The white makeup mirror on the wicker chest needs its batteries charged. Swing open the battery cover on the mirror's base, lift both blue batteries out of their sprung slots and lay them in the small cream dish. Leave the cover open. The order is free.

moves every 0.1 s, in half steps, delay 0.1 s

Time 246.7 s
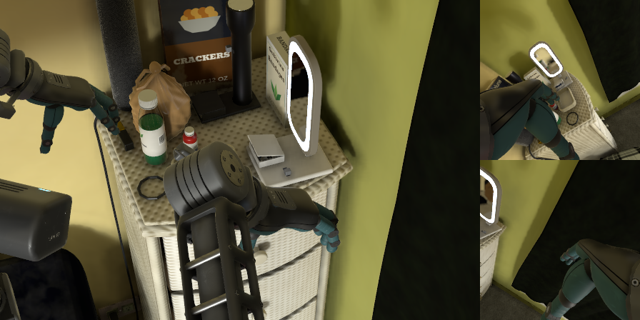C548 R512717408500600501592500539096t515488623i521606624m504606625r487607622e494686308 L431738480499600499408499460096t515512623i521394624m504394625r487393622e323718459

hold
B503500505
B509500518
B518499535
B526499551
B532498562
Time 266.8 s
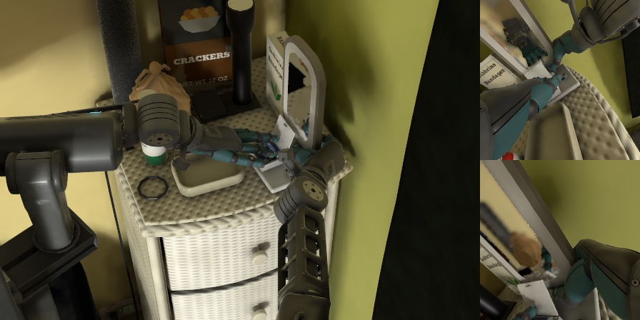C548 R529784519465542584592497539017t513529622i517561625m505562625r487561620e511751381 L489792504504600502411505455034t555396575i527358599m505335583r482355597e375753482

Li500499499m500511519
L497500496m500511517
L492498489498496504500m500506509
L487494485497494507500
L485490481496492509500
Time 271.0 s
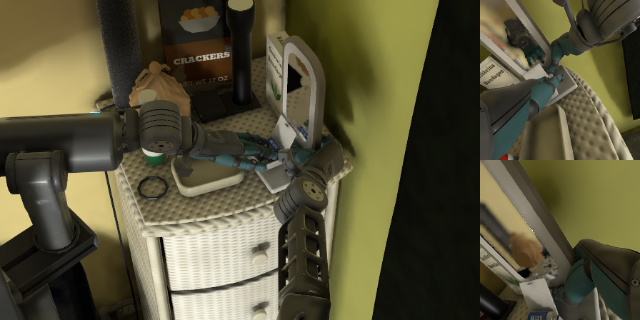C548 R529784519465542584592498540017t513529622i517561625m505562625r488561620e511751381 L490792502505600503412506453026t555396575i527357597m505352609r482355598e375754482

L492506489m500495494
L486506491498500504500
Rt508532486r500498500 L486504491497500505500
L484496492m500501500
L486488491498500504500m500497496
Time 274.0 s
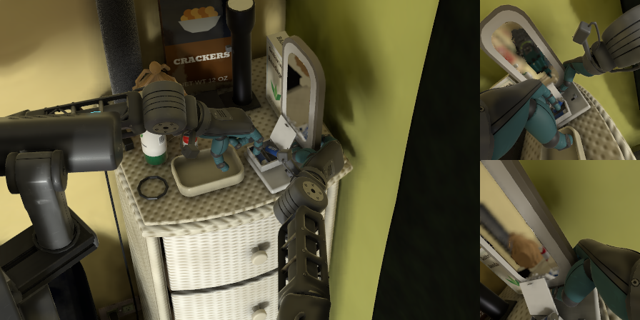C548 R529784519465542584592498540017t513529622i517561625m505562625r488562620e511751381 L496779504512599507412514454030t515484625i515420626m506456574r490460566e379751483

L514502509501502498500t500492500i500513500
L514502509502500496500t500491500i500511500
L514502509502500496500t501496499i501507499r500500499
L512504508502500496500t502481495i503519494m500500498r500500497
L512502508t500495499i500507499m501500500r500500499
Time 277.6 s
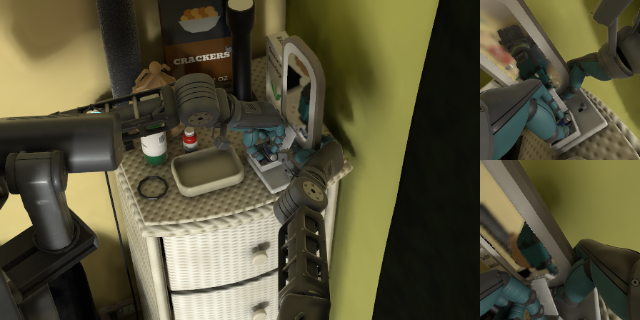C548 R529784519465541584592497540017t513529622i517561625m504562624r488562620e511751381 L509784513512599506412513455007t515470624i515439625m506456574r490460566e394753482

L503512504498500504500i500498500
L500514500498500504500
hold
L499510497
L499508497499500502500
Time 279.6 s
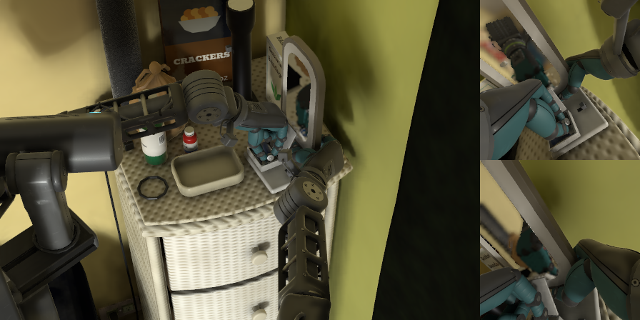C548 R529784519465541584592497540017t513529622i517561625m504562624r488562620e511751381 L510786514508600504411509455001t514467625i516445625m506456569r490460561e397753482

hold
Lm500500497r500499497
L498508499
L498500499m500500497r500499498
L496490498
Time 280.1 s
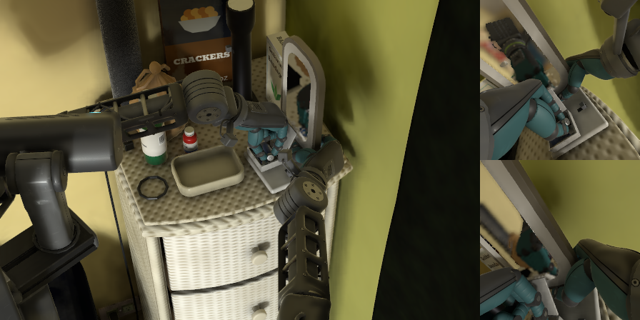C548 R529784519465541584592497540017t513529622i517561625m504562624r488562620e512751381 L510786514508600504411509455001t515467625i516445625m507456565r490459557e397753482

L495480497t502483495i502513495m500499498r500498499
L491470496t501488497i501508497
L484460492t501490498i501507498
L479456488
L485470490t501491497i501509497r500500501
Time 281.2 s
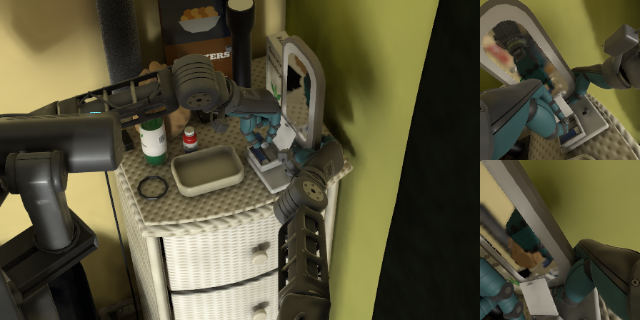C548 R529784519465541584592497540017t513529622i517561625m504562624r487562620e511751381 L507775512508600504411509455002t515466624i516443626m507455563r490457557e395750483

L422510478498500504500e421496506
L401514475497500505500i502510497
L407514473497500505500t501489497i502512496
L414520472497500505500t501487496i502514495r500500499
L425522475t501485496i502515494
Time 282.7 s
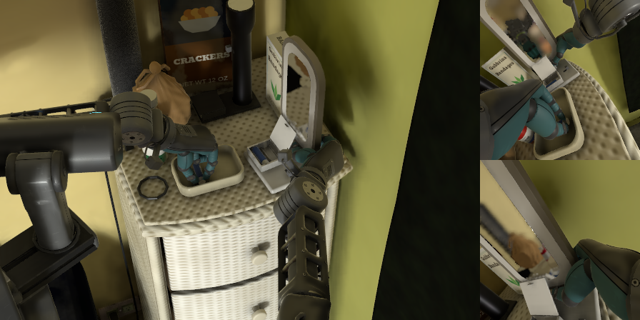C548 R529784519465541584592497540017t513529622i517561625m504562624r487562620e511751381 L477790503503600502411504455002t515466625i517443626m507455563r490457557e363750481

Lt501489497i501511496
Lt501487496i501513495r500500499
L499502497t502486495i502515494
hold
hold
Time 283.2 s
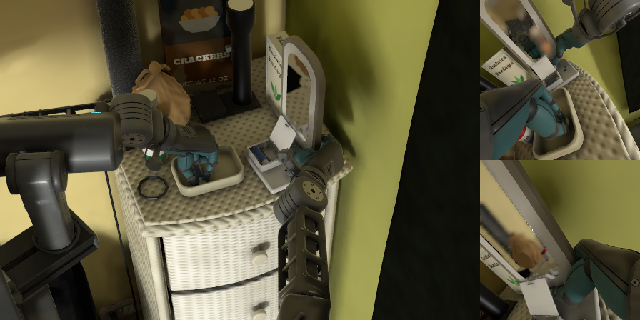C548 R529784519465541584592497540017t513529622i517561625m504562624r487562620e512751381 L477790503503600502411504455001t515466625i516444626m507455563r490457556e363750481

L496502498t502486496
Lt502488497i502512496
Lt501495499i501505499
Lt500501500i500499500
Lt500503500i500498500
Lt500505499i499496499
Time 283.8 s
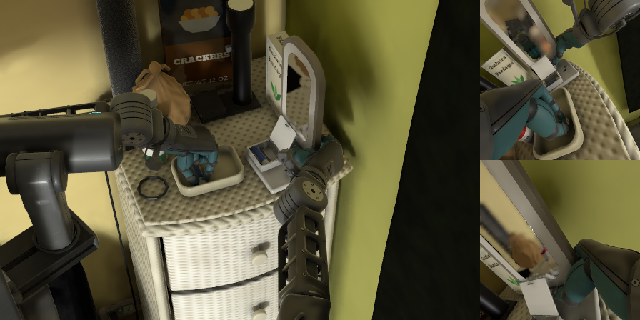C548 R529784519465541584592497540017t513529622i517561625m504562624r487562620e511751381 L477790503503600501411504455002t515467625i516443626m507455563r490457556e363750481

Lt500504500
Lt500502500i499496500m500500501r500500501
Lt500499500i499497500m500499504r500502505
Li500498500m500500505r500501505
Lm500501504r500501505
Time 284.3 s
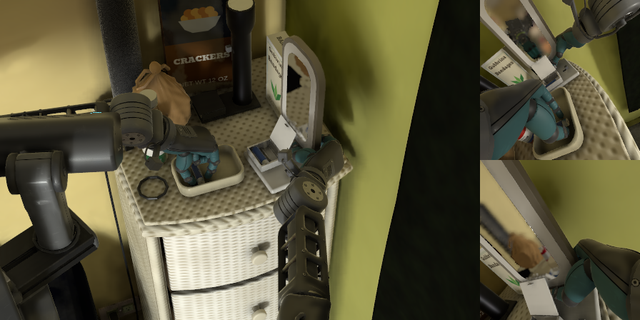C548 R529784519465541584592497540017t513529622i517561625m504562624r487562620e511751381 L477790503503600501411504455009t515471624i515438625m507455564r490457557e363750481

Lm500503505r500501505
Lm500502505
Lr500501504
L499500497
L501482498501500498500m499499502
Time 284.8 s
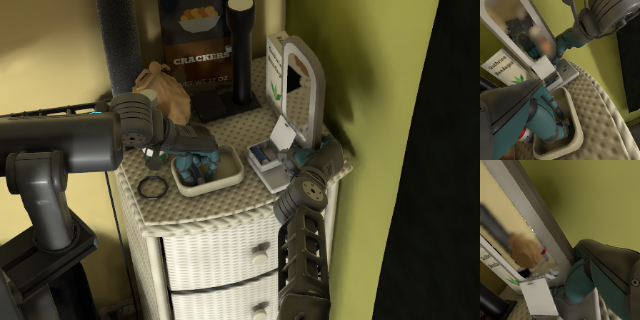C548 R529784519465541584592497540017t513529622i517561625m504562624r487562620e511751381 L477790503503600501411504455007t515470624i516437625m507457572r490459565e363750481

L504460500503500495500
L519454507504500491500
L540462513506500487500
L566476521509500482500m500500501
L581488526510500480500
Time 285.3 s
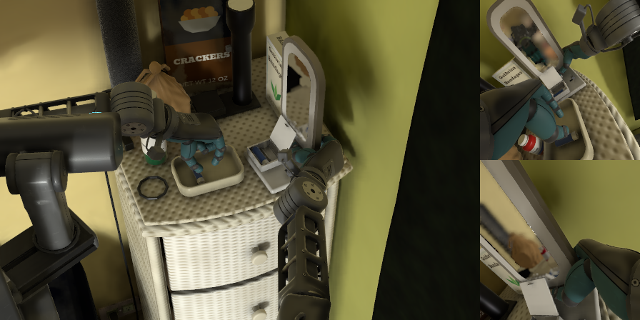C548 R529784519465541584592497540017t513529622i517561625m504562624r487562620e511751381 L482782505509599504411510455008t515470624i516437625m506457574r490460566e366750482

L583498527510500480500
L575502523511500481500
L559512520511500483500
L546520515508500484500
L524518510505500489500
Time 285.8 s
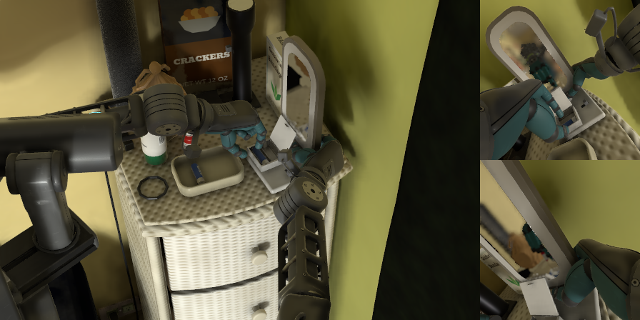C548 R529784519465541584592497540017t513529622i517561625m504562624r487562620e511751381 L502781512526596513415529457008t515470624i516437625m506457574r490460566e380755482

hold
hold
L498502499
Lt500497500i500503500
L501508498t501493498i501507498m500500499r500500499
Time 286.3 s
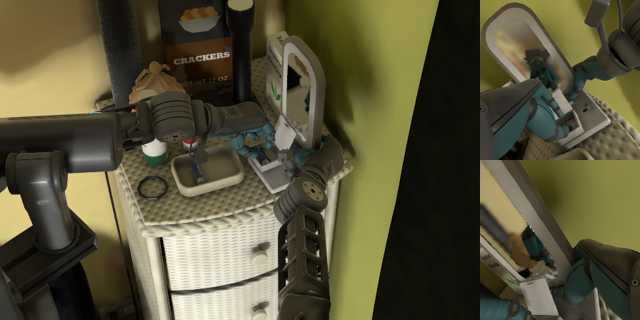C548 R529784519465541584592497540017t513529622i517561625m504562624r487562620e511751381 L506783514530594516416534458008t515470624i516437625m506457574r490460566e381758482

L503516499t501498500i500502500m500499500r500501500
L503522499t501491497i501509497m500500499r500500499
L500522500t500502501i500498501m500500501r500500501e500500500
L502516501t501495498i501506498m500500499r500500499
L505510503t501488496i502513495m500500497r500500497
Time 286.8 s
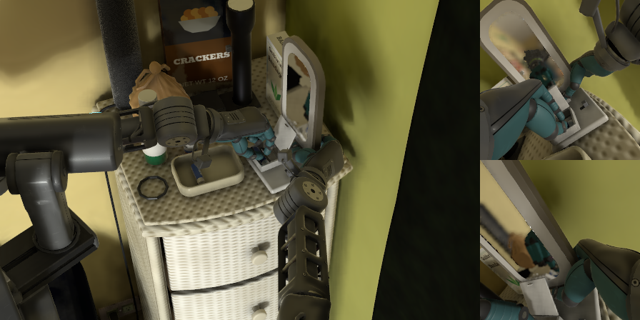C548 R529784519465541584592497540017t513529622i517561625m504562624r487562620e511751381 L507786514531594515416534458000t516461622i516443624m506457574r490460566e382758481

L508508502t501483493i503519491
L509508504t501485495i502512495m500500497r500500497
L509510504t499507503i498490504m500500502r500500503
L504510500t499509503i498489504
Lm500500503
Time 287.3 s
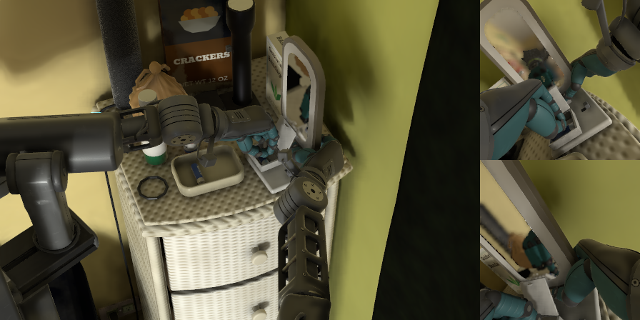C548 R529784519465541584592497540017t513529622i517561625m504562624r487562620e511751381 L509786515531594515416534458000t515459622i516446624m506456572r490460564e384758481

Lt500509502
Lt500510502
L494502495499500502500t500511503i500499500
L492494494497500505500t500512503
L488490492496500509500t500512503
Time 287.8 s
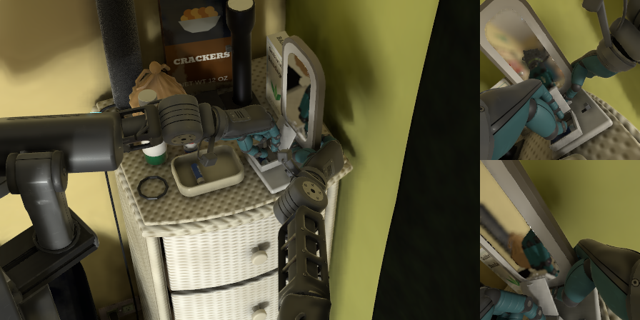C548 R529784519465541584592497540017t513529622i517561625m504562624r487562620e512751381 L509786515530594515416534458000t515462623i515439626m506456574r490460566e385758481

L486494493495500511500t500511503
L489500495t500503501
L495510497498500504500t500502500
L497516496t500502500
L497518496t499503500
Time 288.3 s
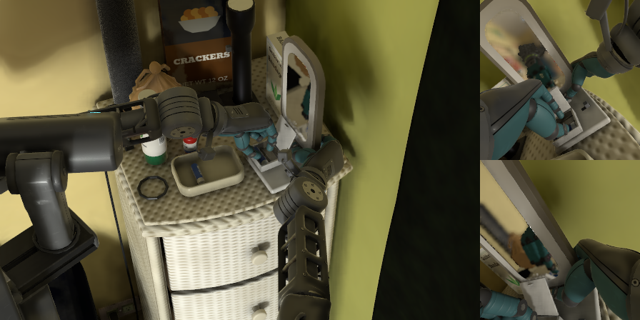C548 R529784519465541584592497540017t513529622i517561625m504562624r487562620e512751381 L507785514525596513414528457004t516467624i516439626m506456574r490460566e385756482

L497516496
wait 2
Lt499507502
L496510498499500502500
L502510501496500509500t499508502
L507512503490500520500t499509502
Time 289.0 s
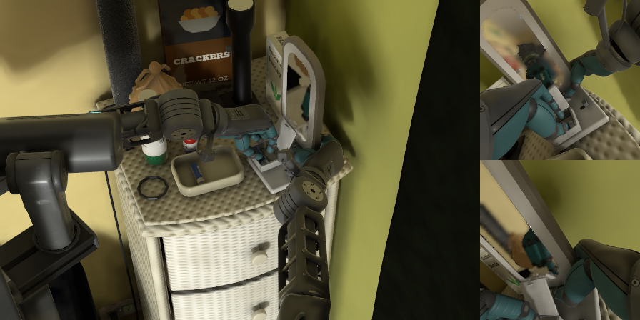C548 R529784519465541584592497540017t513529622i517561625m504562624r487562620e512751381 L507785514525596513414528457001t515464624i516439626m506456574r490460566e385757482

L510510503491500518500
Rr499499501 L508508502495500511500
L506508501499500502500
L506510501502500496500t500505501
L502510501503500495500t500503501
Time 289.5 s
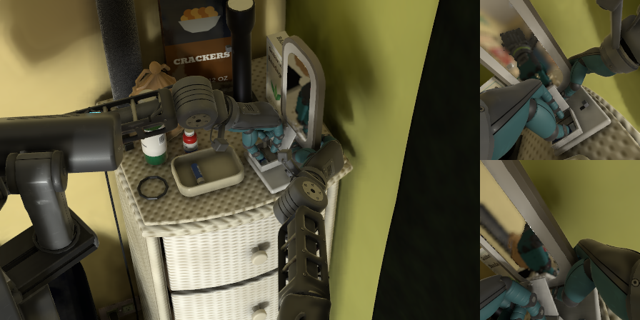C548 R529784519465541584592497540017t513529622i517561625m504562624r487562620e512751381 L509786515515599508412517455007t514470625i516439626m506456574r490460566e392755482

Lt501500500
L498512499t501498500
Lt501496499
Lt501495499
L503510499504500491500t501494499
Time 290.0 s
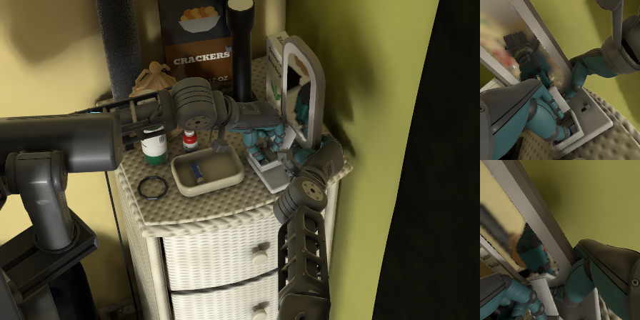C548 R529784519465542584592497540017t513529622i517561625m504562624r487562620e512751381 L510786516517598509412519456010t515473626i516439626m506456574r490460566e392755482

L504510500509500482500t501493499
L504510500508500484500t501491499
Lt501488498
Lt501486497
Lt502484497
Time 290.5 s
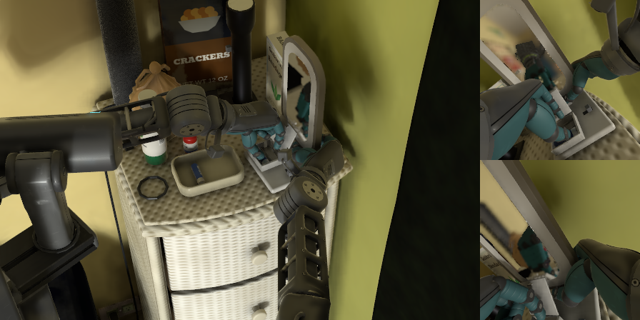C548 R529783519465542584592497540017t513529622i517562625m504562625r487562620e511751381 L510785516525596513415528456013t514476626i516439626m506456574r490460566e389757482

Lt503482496
L504512502503500493500t503481496
L505510503506500487500t503480495
L506510501505502489500t503479495
Rt506532486r501496499 Lt503478494
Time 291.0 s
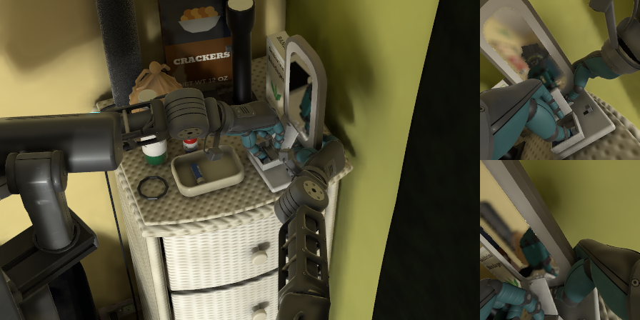C548 R530783519466542584592497539018t513529622i517562625m504563625r487562621e511751381 L510785516529595515416532457011t514474626i516439626m506456574r490460566e388758481

Lt504477493
Lt504475493
Lt504475492
L507506499t504474492
L509504500t504473491
Lt504473491
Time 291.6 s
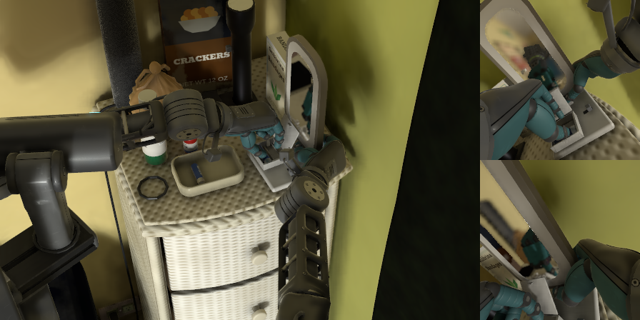C548 R530784519466542584592497539017t513530622i517562625m504563625r488562620e511751381 L510785516529595515416533457009t514472625i516439626m506456574r490460566e387758481

L507508499
Lt499507502
L500504500t498514505
Lt498515505i499497501
L493498497497500507500i499496501
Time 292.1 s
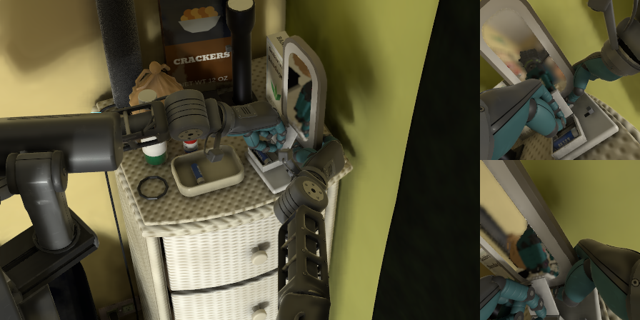C548 R530784519465542584592497539016t512530622i517562625m504562625r488562620e511751381 L512785516530594515416534458000t516457621i516442625m506456574r490460566e388758481

L486494493492500516500i499495501
L484494492490500522500
L485502490488500521500i500499500
L491510491490500515500
L495514496i500501500
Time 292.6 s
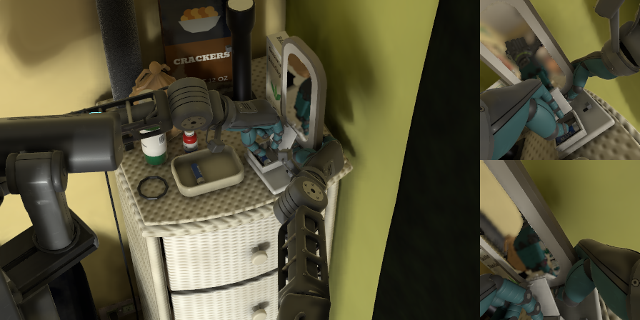C548 R529784519465542584592498539015t511531621i517561625m504562625r488562620e511751381 L509784515518598509412520456004t515466624i515438626m506456574r490460566e390755482

L502514501
Rt509530487r500497500 L504510502502500496500
L508504502503500495500
L507506503503500495500e497498501
hold
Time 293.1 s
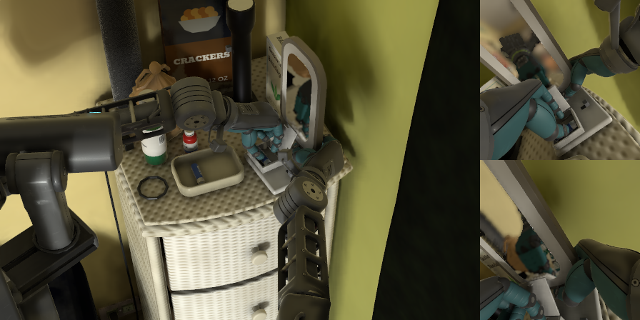C548 R529784519465542584592497539015t511531621i517561625m504562625r488562620e511751381 L509786515517598508412519456007t515469625i515439626m506456574r490460566e392755482

L502508501t500494499
L501508498501500498500t500492499
Lt500490498
L500510500t500489498
Lt501488497
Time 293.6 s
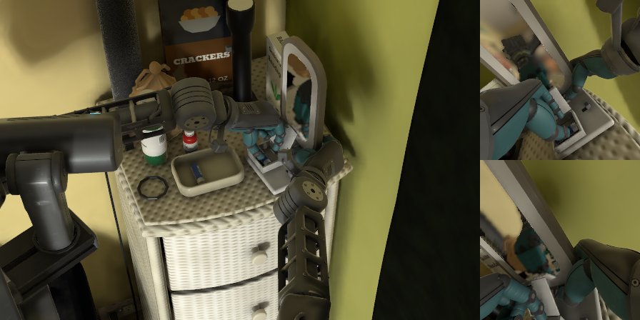C548 R529784519465542584592497539015t512531621i517561625m504562625r488562620e512751381 L510785515518598509413520456010t515473626i515439626m506456574r490460566e391755482

L504508502t501487497
L507506503t501486497
Lt501485496
Lt501485496
Lt501489497
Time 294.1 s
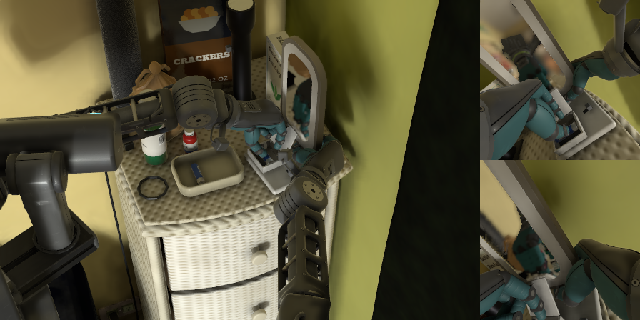C548 R529784519465542584592497539015t512531621i517561625m504562625r488562620e511751381 L511785516518598509413520456003t515467624i515439626m506456574r490460566e392754482

Rt510530487 Lt501495498
L501508498t501498499i500496500
L499504497499498502500t501500500
L497498496497500505500t500502500
L495494497495500511500t500504501i499496500
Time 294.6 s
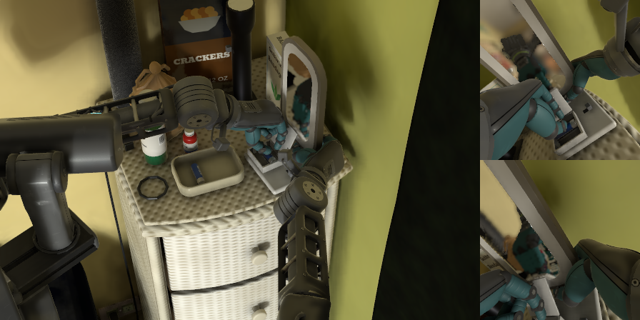C548 R529784519465542584592497539015t512531621i517561625m504562625r488562620e511751381 L510785516517598508413519455000t515461622i516439625m506456574r490460566e393755482

L492494498493500514500t500506502
L492502498493500514500t500506501i499499500
L492510498495500511500t500504501
L495516497497500507500
L496518498
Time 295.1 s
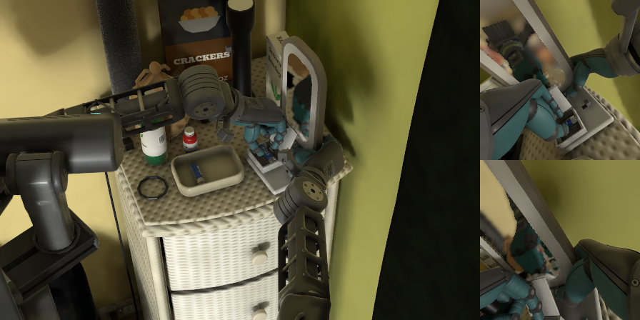C548 R529784519465542584592497540015t512531621i517561625m504562625r488562620e512752381 L509785516507600504411508455006t515468624i515436625m506456574r490460566e396752482

L499518497t500501500
L499518497
Rt511530487 L499516497
hold
Lt500496499i500501499r500500499
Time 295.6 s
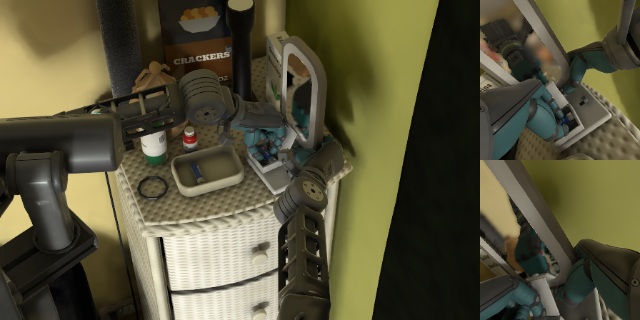C548 R529784519465542584592497540015t512531621i517561625m504562625r488562620e512751381 L509788516507600503411508455004t515468624i516439625m506456574r490460566e396753482

Lt501492498i501506498m500500497r500500497
Lt501488497i502510497
Lt501493498i501507498m500500497r500500497
Lm500500497r500500497
Lm500500497
Lm500500497r500500497
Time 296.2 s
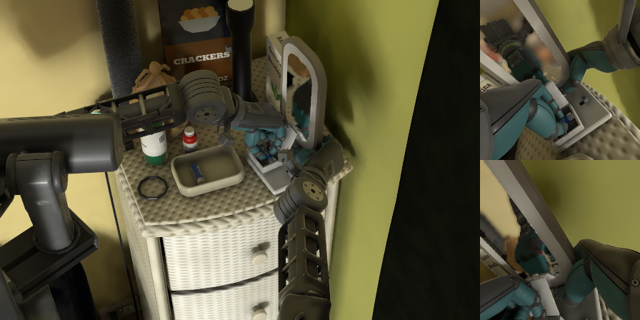C548 R529784519465542584592497540015t512531622i517561625m504562624r488561620e512752381 L509788516507600503411508455000t516464623i516441624m506456570r490460562e396753482

Lm500500497r500499497
hold
Lm500500497r500499497
hold
Lm500500497r500499498
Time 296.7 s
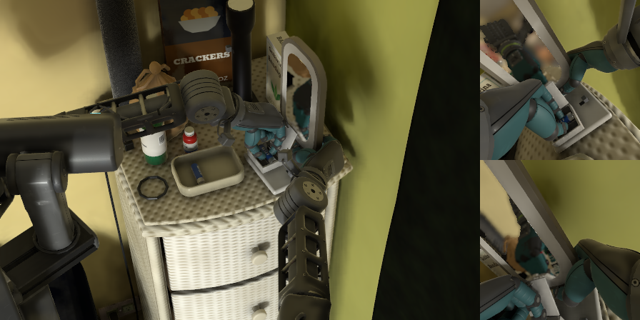C548 R529784519465542584592497540015t512531622i517561625m504562624r488561620e512752381 L509788516507600503411507455000t516464623i516441624m506456566r490459558e396753482

L497498496
Rt512531487r500497499 L497490496
L495478497t500493498i501507498m500499499r500499500
L493470497t499499500i500502500m500499501
L486462493t500501501i500500501m500500502r500500502
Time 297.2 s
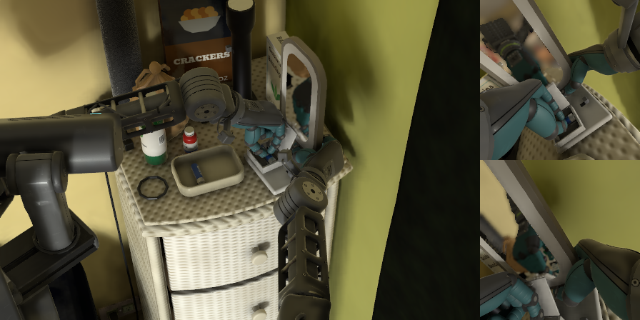C548 R529784519465541584592497540015t512531622i517561625m504562624r488561620e512752381 L508786516506600503411507455000t516459622i517446623m506456563r490458556e396753482

L479456488t500499500i500501500
L482468491t500502502i500499502m500501511r500503510
L491488496t499501502
Lt500500502i500500502
Lt500497500i500504500
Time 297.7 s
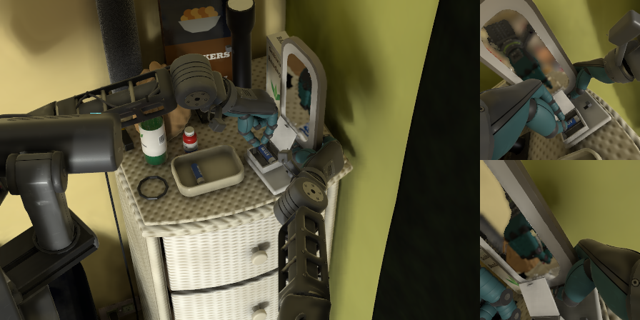C548 R529784519465541584592497540015t512531622i517561625m504562624r488561620e512752381 L505777514506600503411507455000t515461624i516444625m507457572r490460564e394750483

R498502499500500500500 Lt500495500i500506500
Lt500496499i500504499
Lt500492497i501508497m500500498r500499498
Lt501487495i502513495m500500497r500500497
Lt501488496m500500497r500500497
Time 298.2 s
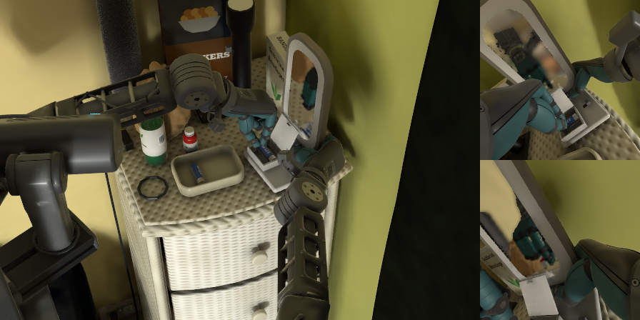C548 R530783519466541584592495540014t514532621i517561625m504561624r488560620e511752381 L505777514506600503411507455000t515458624i516447626m507456574r490460566e394750483

R495510497 L502506501t501490497i502510496
R495514497 L507516503t501499499i501502499m500500501r500500501
R493520497 L509522504499500502500t500508500i499493500m500500502r500500502
R494524495 L511524505t500511500i499491500m500500503r500500503
R494526495 L510524507499500502500t500509500
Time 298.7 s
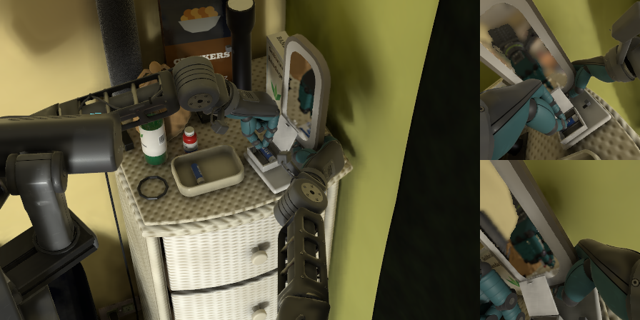C548 R529784519465541585592495540014t513532622i517561625m504561624r488561620e511753381 L506780514506600503411507455000t515460624i517446625m507456573r490460564e395751483

L511524505
Rt506529487r500499500 L507518503t500501500
hold
L498504499
hold
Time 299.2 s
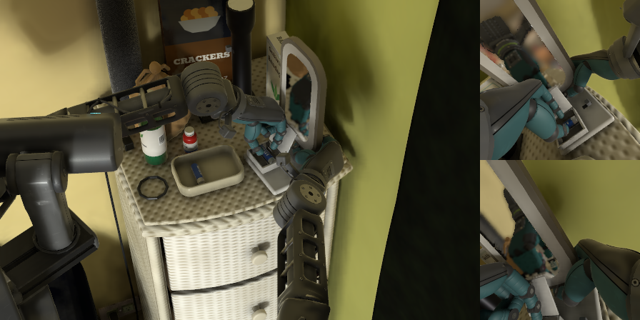C548 R529784519466540585592494540013t512533621i517560624m504561624r488561619e511753380 L509784516505600502411506455005t515468624i516439625m507456575r490460566e398752482

hold
L498508499499498502500
L498516499
L499520497500496500500t500499500
L497518496500496500500
L497522496499496502500
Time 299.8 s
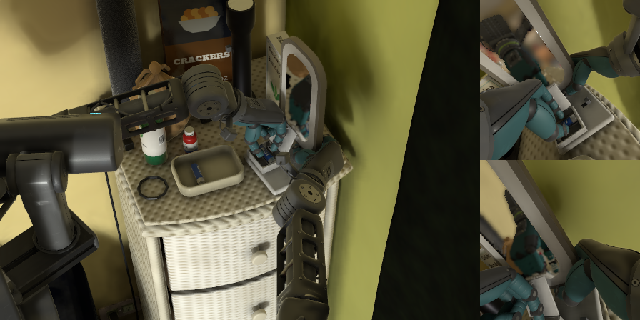C548 R529784519466541585592494539012t512533621i517560624m504561624r488561619e511753380 L509786516505600503412506454005t515468624i516439625m507457574r490460566e398753482

L499522497499496502500
L499518497i499498501m499499501
hold
Li499497501
hold
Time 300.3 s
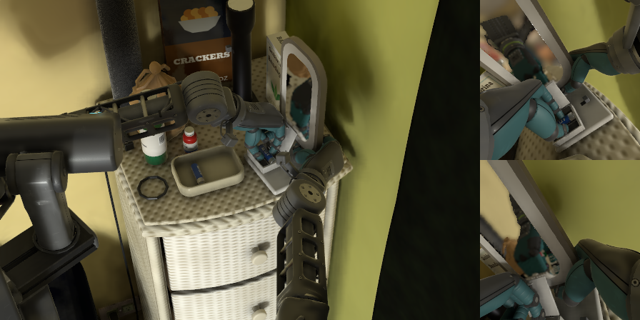C548 R529784520466540585592494539012t512534621i517560624m504561624r488561619e511753381 L509788516506600503413507451003t515467624i516440626m506457573r490460566e397754482

Lt500496500i499499500
Li500499500
Lt500496500m500499501
Lt500497499i500504499
Lt501491497i502510497m500499498r500500497
Lt502485494i503516494m500500497
Lt502484494i503516494m500500497r500500497
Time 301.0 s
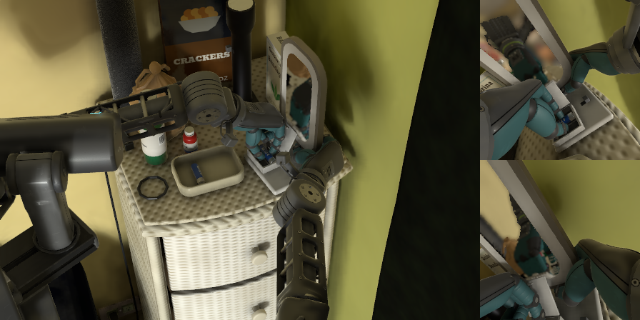C548 R529784520466540585592494539012t512534621i517560624m504561624r488561619e511753380 L509788516506600503413507451001t515465624i516441625m506457572r490460566e397754482

Lm500500497r500500497
Lt502483494m500500497
Lm500500497r500500497
Lm500500497r500499497
hold
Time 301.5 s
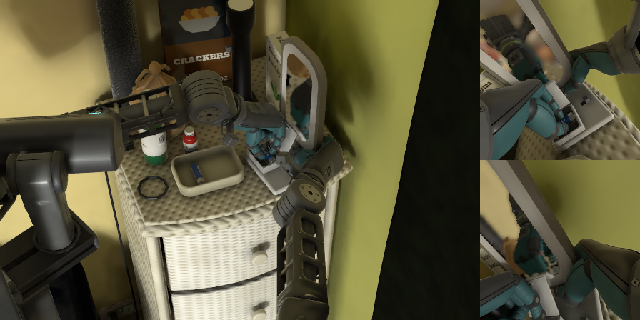C548 R529784520466540585592494539012t512534621i517560624m504561624r488561619e511753380 L509788516505600503413506451000t515465624i517443625m506457567r490460561e398754482

Lm500500497r500499497
hold
L493512492502500496500
L489510490503500493500m500499499r500499499
L489510490503500495500
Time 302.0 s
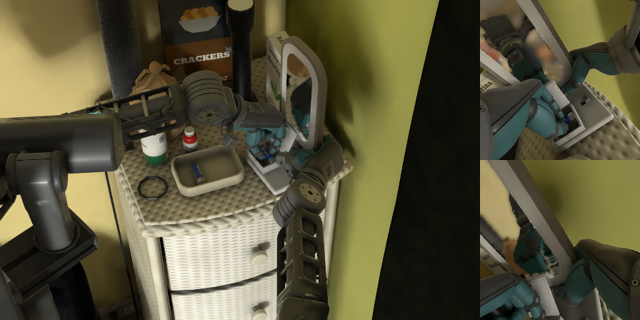C548 R529784520466540585592494539012t512533621i517560624m504561624r488561619e511753380 L509788516506600504413507451000t515465624i517442625m506457564r490459557e397754482

Lt501486495m500498499r500499499
hold
hold
L497506496
L497502496
L498496499
